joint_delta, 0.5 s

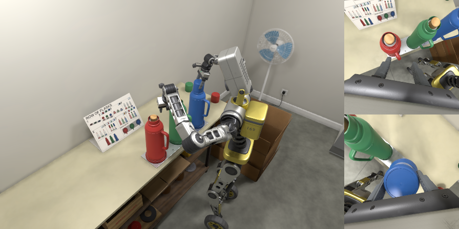R joints 113 70 -86 122 -75 91 18, 379 -241 1178, 24 17 -96, 61 -80 1, 78. L joints 140 64 -106 105 -58 88 -6, 404 245 1279, 27 -32 -91, -77 -64 0, 55. Torso joints 483. Base. Camera -70 1161 2106, 33 -69 -64, -90 -43 0

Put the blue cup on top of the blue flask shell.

R515501482494513501488490 L501498501498501502500500 T499 B500500500
